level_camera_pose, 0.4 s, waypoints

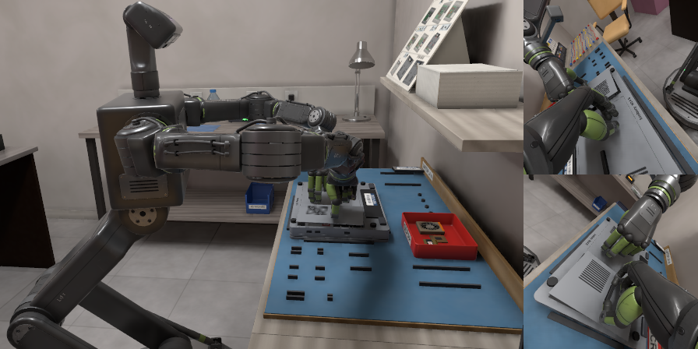R 170 429 987, 0 100 -2, 15 2 99, 18, tips 18 23 108, 17 69 108, 6 45 63, -10 43 56, -22 42 51. L 137 426 1105, 1 100 0, 15 0 99, 6, tips 16 -37 124, 24 -57 125, 6 -59 125, -10 -40 66, -21 -39 60. Base. Camera 485, -1 31 95, 100 3 0
R542607497500600498515502599018t500500500i500500500m500500500r500500500l500500500 L534606526501600500515500599006t500500500i500500500m500500500r500500500l500500500 B500500500

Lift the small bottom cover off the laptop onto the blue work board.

R542600489499600498515502599003t499517492i504480489r500499500l501499501 L534607527500600500515500599024t498513503i501490503m500499501
